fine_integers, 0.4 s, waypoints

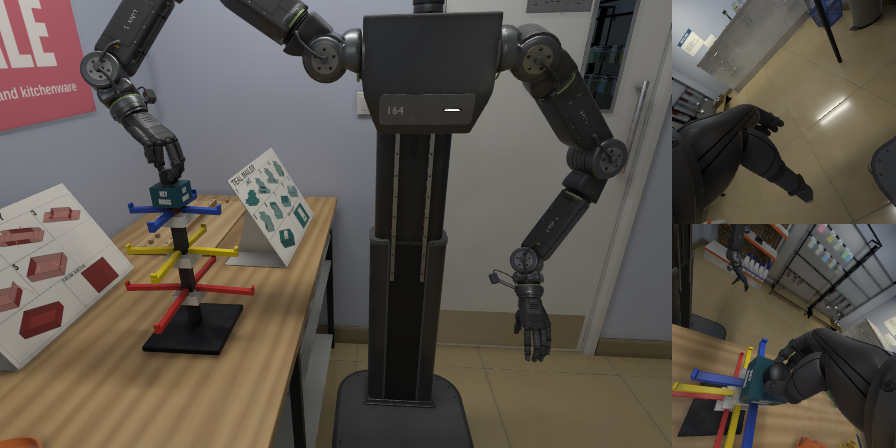R 272 -508 1175, -5 0 -100, 40 92 -2, 23, tips 17 20 105, 21 56 105, 3 56 104, -9 36 47, -18 35 43. L 169 267 717, 0 0 -100, -100 0 0, 81, tips 13 10 103, 18 -89 104, 3 -90 105, -11 -90 102, -24 -88 86. Base. Camera 1001 -115 1386, -92 -8 -39, -8 100 -2
27199,-50789,117459,-6311,-30321,159,2313,1666,2013,10458,2134,5564,10523,337,5610,10439,-890,3571,4699,-1843,3530,4301,16939,26713,71651,22217,-22212,0,8060,1262,1036,10329,1774,-8903,10426,336,-8953,10525,-1055,-9010,10210,-2367,-8787,8574,0,0,0

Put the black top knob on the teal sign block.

27297,-50766,117623,-15106,-27023,-34,831,1719,5771,8687,1735,3607,9742,387,3887,9659,-906,3588,4665,-1785,3450,4286,16992,26736,71625,22202,-22197,-24,8060,1260,1030,10331,1775,-8900,10427,336,-8949,10526,-1057,-9013,10209,-2368,-8785,8576,-2,-1,1
